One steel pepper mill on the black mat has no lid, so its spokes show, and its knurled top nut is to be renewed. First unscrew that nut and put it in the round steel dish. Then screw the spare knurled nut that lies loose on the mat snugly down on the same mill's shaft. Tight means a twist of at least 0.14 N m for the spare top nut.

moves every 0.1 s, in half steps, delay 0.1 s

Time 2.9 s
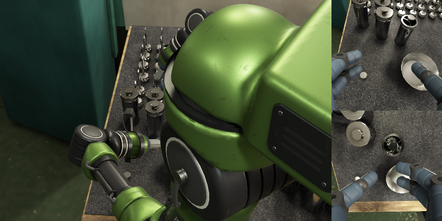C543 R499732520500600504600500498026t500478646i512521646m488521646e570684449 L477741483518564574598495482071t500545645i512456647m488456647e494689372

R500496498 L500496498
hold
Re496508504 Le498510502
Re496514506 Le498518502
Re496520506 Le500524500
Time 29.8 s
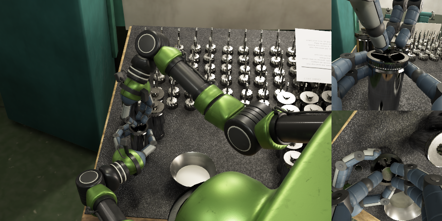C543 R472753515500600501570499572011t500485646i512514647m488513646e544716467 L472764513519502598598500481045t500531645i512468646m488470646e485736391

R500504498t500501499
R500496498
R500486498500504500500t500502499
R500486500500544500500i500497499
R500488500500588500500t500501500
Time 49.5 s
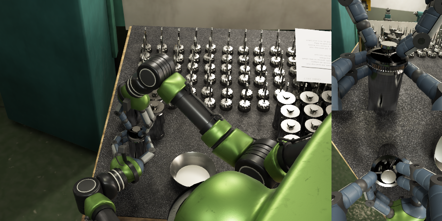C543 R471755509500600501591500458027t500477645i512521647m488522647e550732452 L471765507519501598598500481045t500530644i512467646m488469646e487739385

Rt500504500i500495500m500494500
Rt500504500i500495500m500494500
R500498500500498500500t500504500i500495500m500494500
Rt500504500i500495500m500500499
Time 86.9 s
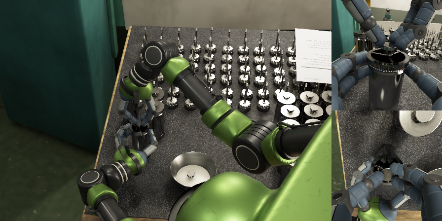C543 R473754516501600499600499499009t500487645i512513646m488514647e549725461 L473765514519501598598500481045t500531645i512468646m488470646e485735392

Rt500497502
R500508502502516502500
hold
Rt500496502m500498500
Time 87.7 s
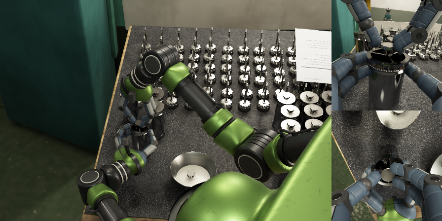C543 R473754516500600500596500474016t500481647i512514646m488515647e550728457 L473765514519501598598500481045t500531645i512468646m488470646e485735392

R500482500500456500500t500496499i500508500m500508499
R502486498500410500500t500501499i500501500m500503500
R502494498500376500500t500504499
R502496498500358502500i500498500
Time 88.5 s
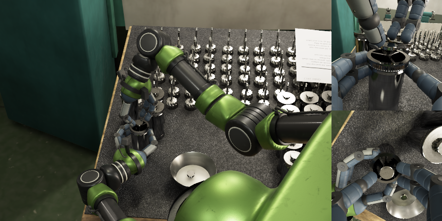C543 R473753516501600501569499572027t500477645i512522647m488522647e545717467 L473765514519501598598500481045t500531645i512468646m488470646e485735392

R502518498
R502512498
hold
hold
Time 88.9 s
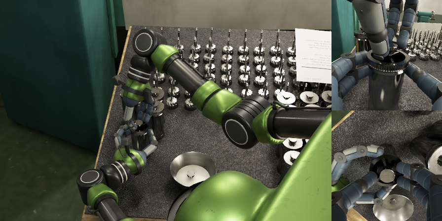C543 R473755516500600500556500583027t500477645i512522647m488522647e543713469 L473765514519501598598500481045t500531645i512468646m488470646e485735392

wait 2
R500500498500504500500t500505500i500495500m500495500
R500500496500506502500
Ri500495500m500495500
Rt500505500i500495500m500495500
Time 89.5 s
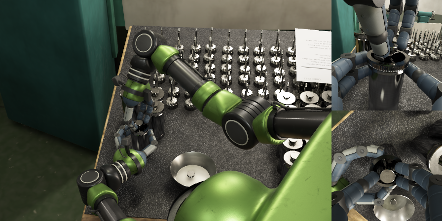C543 R473755515500600500557500582021t500481645i512519647m488519647e543713469 L473765514519501598598500481045t500531645i512468646m488470646e485735392

R500500498500502500500t500505500i500495500m500495500
Ri500499500m500498500
Rt500509496i500492497m500493497
Rt500518491i500485493m500485493
Rt500525486i500478490m500478490
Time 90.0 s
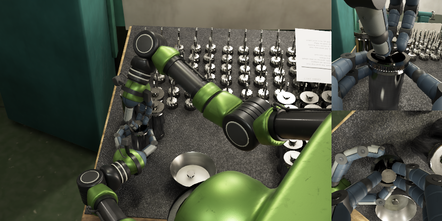C543 R473755515500600500558500581014t500485645i512516647m488516647e543714469 L473765514519501598598500481045t500531645i512468646m488470646e485735392

R502498500500502500500
R502498500500514500500m500480491
R502498500500530500500t500522488
R500498498500542500500
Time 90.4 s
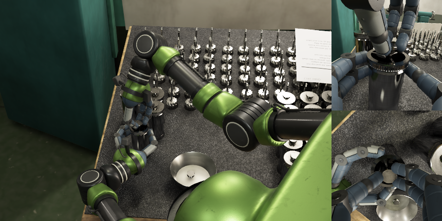C543 R472756515500600500563500577011t500487644i512515646m488515646e544715468 L473765514519501598598500481045t500531645i512468646m488470646e485735392

R500498498500548500500
R500498500500548500500
R500498500500548500500
R500498500500550502500
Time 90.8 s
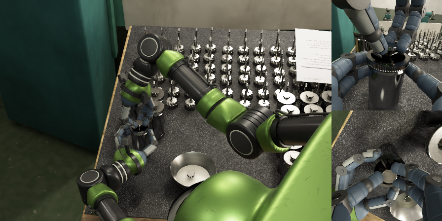C543 R472756515500600500581500558011t500487644i512515646m488515646e546719466 L473765514519501598598500481045t500531645i512468646m488470646e485735392

R500498500500548502500
R500498498500534502500
hold
R500498500500508500500
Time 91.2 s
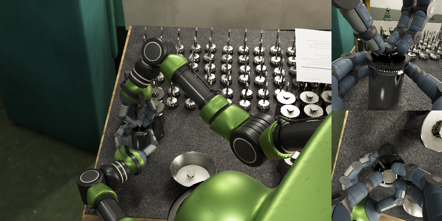C543 R472756515500600500592500540011t500486644i512515646m488515646e548722463 L473765514520502598598500480045t500531645i512468646m488470646e485735392

hold
hold
hold
hold
R502498498500518500500
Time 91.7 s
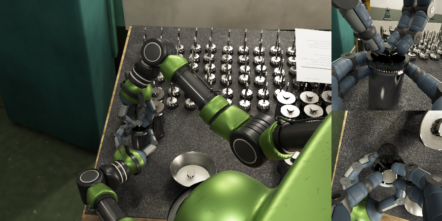C543 R472756515500600500592500539011t500486644i512515646m488515646e548722463 L473765514520502598598500480045t500531645i512468646m488470646e485735392

R502498496500534500500
R502498496500546500500
R500498498500550502500
R500496498500552502500
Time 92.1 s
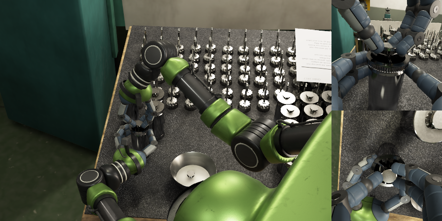C543 R472756515500600500598500520011t500486644i512515646m488515646e549725461 L473765515520502598598500480045t500531645i512468647m488470646e485735392

R500498498500552502500
R500498498500552500500
R500498498500550500500 Li500525491
R500498498500538500500
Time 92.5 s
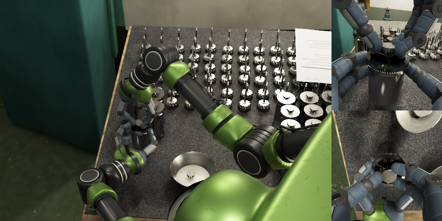C543 R472755516500600500600500495011t500486644i512514646m488515646e550727459 L473765515520502598598501480045t500531645i512468647m488470646e485735392

Rt500522489i500481492m500478490
R500500496
hold
hold
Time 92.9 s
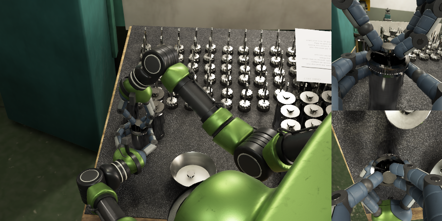C543 R472755516500600500599500483011t500486644i512512645m488516646e550728457 L473764515519501598598501481045t500531645i512468646m488470646e485735392

hold
R500502496500516500500
R500502494500530500500
R498502494500540500500i500484492m500477489
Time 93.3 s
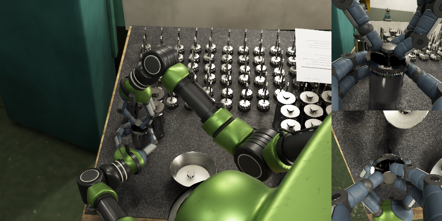C543 R472755516500600500597500476011t500486644i512512645m488516646e550728457 L473764515519501598598501481045t500531645i512468646m488470646e485735392

R498502496500542500500
R498502498500532502500
R498502498500520502500i500486494m500475488
hold
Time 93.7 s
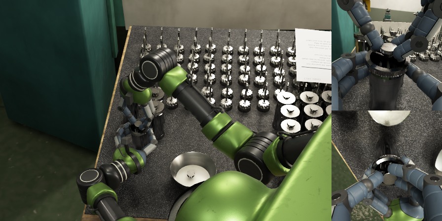C543 R472755515500600500592500460010t500487644i512510644m488518647e550729455 L472764515519501598598500481045t500531645i512468646m488470646e485735392

Ri500489496m500474488
hold
hold
R500502496500502498500t500511495i500494498m500486495
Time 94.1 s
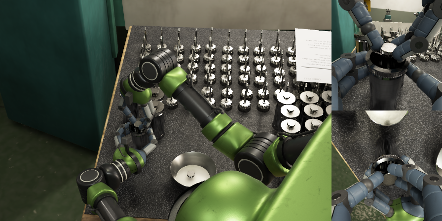C543 R472755515499600501590501457010t500487644i512510644m488518647e550730455 L472764515519501598598500481045t500531645i512468646m488470646e485734392

R500502496498504498500t500499500i500499500m500499500
Rt500498500i500501500m500501500
R500500498t500497500i500503500m500502500
R500488498500502500500t500497500i500504500m500503500
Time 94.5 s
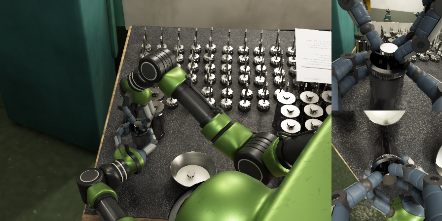C543 R472755515500600500590500456013t500485644i512511644m488520647e549729455 L472764515519501598598500481045t500531645i512468646m488470646e485735392

R502472498500500502500t500492501i500511501m500507500
R510446500504494504500t500489501i500517501m500510499
R524426503508484506500t500490501i500516501m500506499
R538428507514476508500t500493501i500509501m500502499
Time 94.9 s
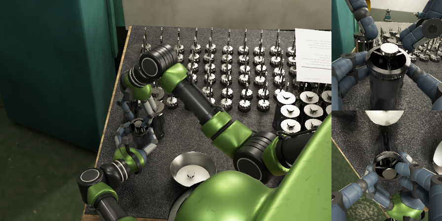C543 R473748515498600502591502458035t500475645i512526646m488529647e549729455 L473764515519501598598500481045t500531645i512469646m488470646e485735392

R550442510518468511500i500502501
R556458512518464513500
R558464514520462515500t500499500
R558466512520462515500
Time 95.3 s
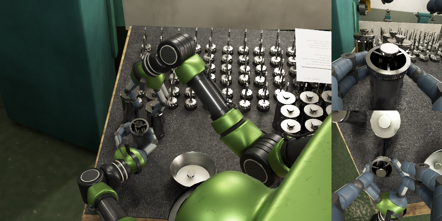C543 R480740517491599509596511474039t500472645i512528646m488528646e553731456 L473764515519501598598500481045t500531645i512469646m488470646e485735392

R558466512520462515500
R558468512520464513500
R556470512518466513500
R540478507512474510500
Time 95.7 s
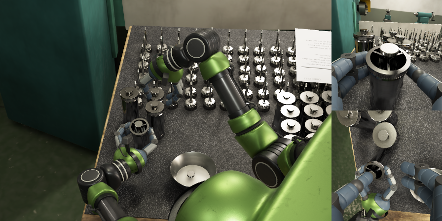C543 R489735520481596518598520496040t500471645i512528646m488528646e561735456 L473764515519501598598500481045t500531645i512469646m488470646e485735392

hold
R508494502502494502500
hold
hold
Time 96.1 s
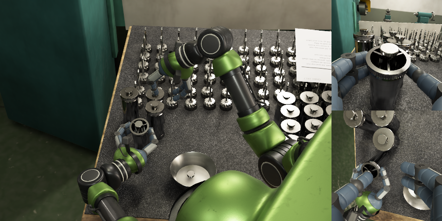C543 R493733521475595519597524506040t500471645i512528646m488528646e565737456 L473764515519501598598501481045t500531645i512469646m488470646e485735392

R500500498
hold
Lt500474492i500523493
hold
R498500498
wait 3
L500506494t500480495i500518495m500517495
L500504494t500493499i500506499m500506499
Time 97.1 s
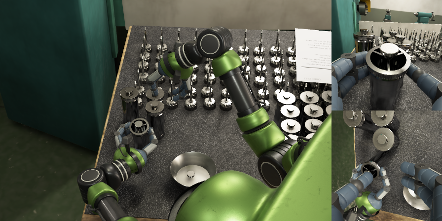C543 R493733521476595519597524505040t500471645i512528646m488528646e565737456 L473764515519501598598500481045t500532645i512469646m488470646e485735392

Lt500501500i500499500m500499500
L502504496t500502500i500498500m500498500
L504504508t500503500i500497500m500497500
L507500524t500503500i500496500m500496500
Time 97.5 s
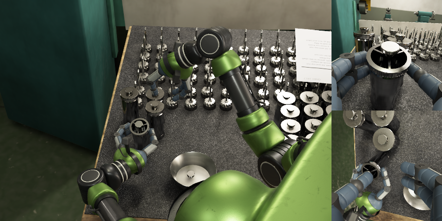C543 R492733521476595519597524505040t500471645i512528646m488528646e565737456 L473765515519502598598500481050t500534645i512467646m488469646e485735392

L507496534t500511500i500488500m500488500
L509494538i500490501
R502500498 L507496526i500493501
L506496514t500503500
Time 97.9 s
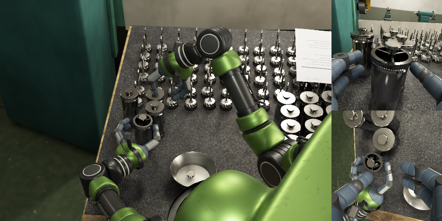C543 R492733521476595519597524505040t500471645i512528646m488528646e565737456 L474765520519502598598500481069t500544645i512457646m488459647e484731397

hold
hold
hold
hold
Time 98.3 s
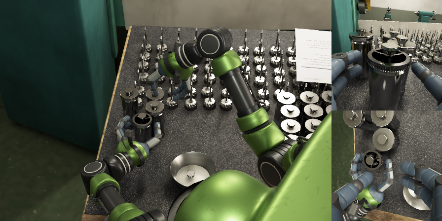C543 R493733521476595519597524505040t500471645i512528646m488528646e565737456 L474765522519502598598500481072t500545645i512456647m488457646e483728400

hold
hold
hold
hold
